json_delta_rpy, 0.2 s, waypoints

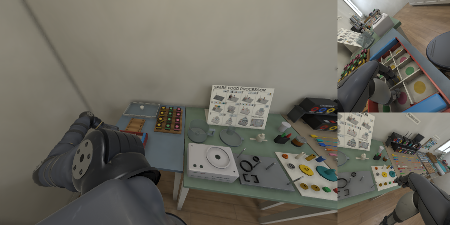R 542 -155 352, 0 0 -100, 100 0 0, 96, tips 15 -12 123, 21 106 124, 4 106 125, -13 107 122, -28 104 102. L 69 613 33, 6 -6 -100, -71 69 -9, 14, tips 15 -32 124, 23 -61 125, 6 -61 125, -10 -41 65, -22 -40 58. Base. Head 54 41. Camera 99 68 659, 44 61 -66, 81 -59 0

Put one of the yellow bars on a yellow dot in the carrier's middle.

{"right": {"position": {"x": 0.1, "y": 0.0, "z": 0.0}, "thumb": {"thumb_x": 0.0, "thumb_y": 0.1, "thumb_z": 0.0}}, "left": {"position": {"x": 0.1, "y": 0.1, "z": 9.0}, "thumb": {"thumb_x": 0.0, "thumb_y": 0.1, "thumb_z": 0.0}, "index": {"index_x": 0.0, "index_y": -0.1, "index_z": 0.0}, "middle": {"middle_x": 0.0, "middle_y": -0.1, "middle_z": 0.0}, "ring": {"ring_x": 0.0, "ring_y": 0.9, "ring_z": 0.3}, "little": {"little_x": -0.1, "little_y": -0.1, "little_z": -0.2}}, "head": {"pan": -0.1, "tilt": 0.0}}
